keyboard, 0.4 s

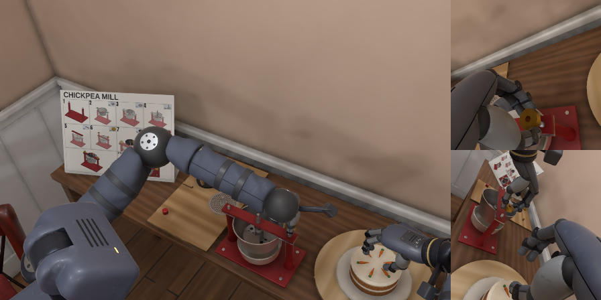R 266 868 572, -22 94 26, -62 -34 71, 36, tips 15 21 124, 24 73 126, 6 72 125, -10 40 66, -21 39 60. L 85 907 707, 0 100 0, -16 0 -99, 21, tips 16 -27 124, 24 -63 125, 6 -64 125, -10 -43 56, -22 -42 50. Camera 1096, -6 67 74, 100 9 0

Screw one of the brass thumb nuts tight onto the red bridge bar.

R> x1 L> f9 x15
